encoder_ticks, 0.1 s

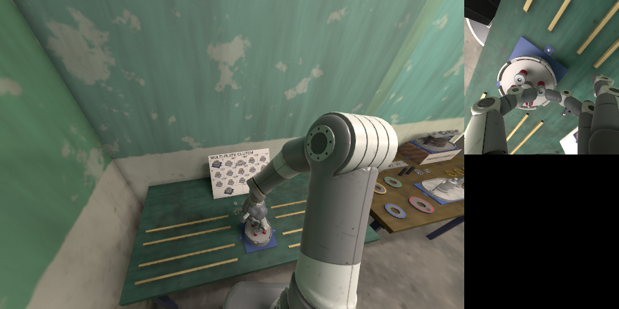R joints 13 25 24 132 -30 31 -23, 441 64 96, 0 0 -100, 71 70 0, 13, tips 0 -20 159, 30 101 174, 0 16 161, -30 100 174. Torso joints 804. Base. Camera 26 159 865, 78 2 -63, 3 -100 0
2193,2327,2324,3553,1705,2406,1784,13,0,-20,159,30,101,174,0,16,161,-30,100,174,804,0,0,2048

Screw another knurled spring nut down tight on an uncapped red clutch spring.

2132,2318,2255,3552,1775,2395,2015,0,0,0,145,30,97,176,0,-14,138,-30,95,176,804,0,0,2048
